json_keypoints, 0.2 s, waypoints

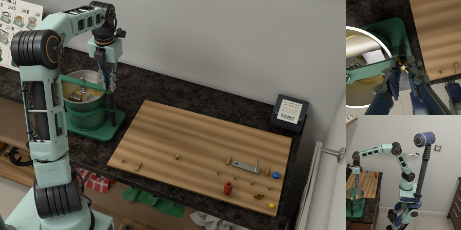R 523 129 1043, -1 -1 -100, 4 -100 1, 14. Base. Camera -432 -477 2013, 66 25 -71, 38 -92 2
{"arm": {"points": [524.1, 130.0, 1162.9, 522.4, 145.8, 1042.7, 523.9, 111.6, 1043.1]}, "base": [0.0, 0.0, 0.000]}

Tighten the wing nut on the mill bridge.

{"arm": {"points": [523.5, 128.9, 1163.8, 529.7, 135.7, 1043.7, 515.6, 121.5, 1043.9]}, "base": [-0.1, 0.3, 0.000]}
